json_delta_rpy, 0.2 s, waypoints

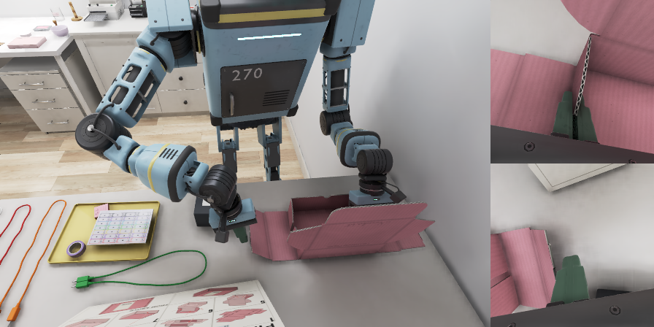R 483 -144 49, 20 24 -95, -7 -96 -25, 0. L 528 224 25, 57 -7 -82, -11 -99 0, 3. Base. Camera 786 -212 693, -66 15 -74, 21 98 1

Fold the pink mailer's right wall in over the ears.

{"right": {"position": {"x": 1.6, "y": 3.7, "z": -24.8}, "rotation": {"roll": -0.3, "pitch": 3.4, "yaw": 0.0}}, "left": {"position": {"x": -0.5, "y": -1.4, "z": -6.4}, "rotation": {"roll": 0.0, "pitch": -0.1, "yaw": 0.0}, "grip": 0.00}}
